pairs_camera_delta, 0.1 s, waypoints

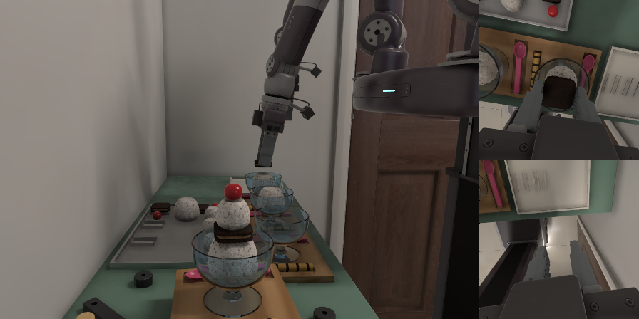R 139 -131 1033, -1 98 18, -14 -18 97, 30. L 60 -1 837, -19 97 16, -4 -17 98, 42. Base. Camera 272, 1 -98 -18

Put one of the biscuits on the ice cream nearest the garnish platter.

R: position x=-1 y=+0 z=+0 rotation rx=+0.1 ry=+0.0 rz=+0.0 | L: position x=+3 y=+4 z=+4 rotation rx=+0.6 ry=+0.3 rz=-0.4 grip=-2 | base forward=+0 left=+0 turn_left=-0.1
